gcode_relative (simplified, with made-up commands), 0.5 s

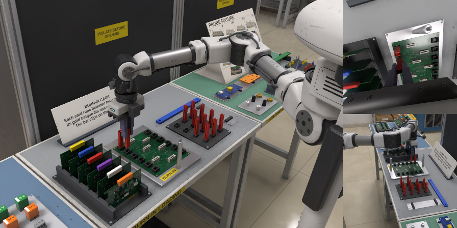R 708 271 99, -1 0 -100, 28 -96 0, 14. Base. Camera -121 686 737, 70 -49 -52, -55 -83 5

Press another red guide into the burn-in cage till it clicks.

G91 G1 X-0.5 Y-0.2 Z-6.8 A0.0 B0.0 C-0.3 S0.0
